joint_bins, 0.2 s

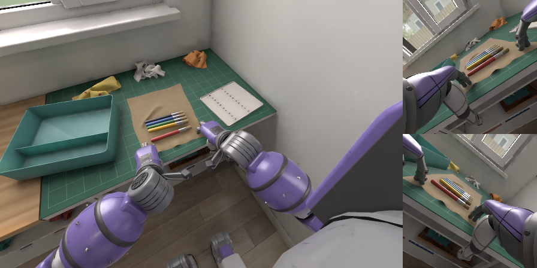R joints 11 23 -15 131 -1 -63 25, 415 -161 4, 22 1 -98, 97 7 22, 80, tips 15 -1 124, 24 95 126, 7 95 125, -10 40 66. L joints 46 26 -68 124 -19 -92 72, 408 31 4, 22 2 -98, -97 -7 -22, 81, tips 15 0 125, 24 -95 126, 6 -96 125, -10 -40 66. Torso joints 429. Base. Head -23 56. Camera 152 -28 498, 51 -22 -83, -40 -92 0

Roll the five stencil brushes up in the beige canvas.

117 126 129 128 116 147 131 205 128 128 128 128 128 128 128 128 128 128 128 128 126 131 117 127 109 132 139 175 128 128 128 128 128 128 128 129 128 128 128 128 128 128 128 128 128 128
